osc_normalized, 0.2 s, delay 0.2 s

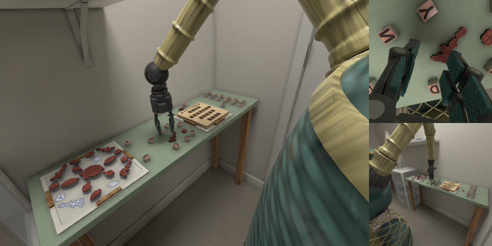R 679 -192 72, 0 0 -100, -54 -84 0, 39. Base. Camera 158 164 453, 64 -58 -51, -70 -71 -8

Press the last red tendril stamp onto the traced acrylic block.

[-0.003, -0.053, -0.005, -0.012, 0.005, -0.078, 0.30, 0.000, 0.000, 0.000]
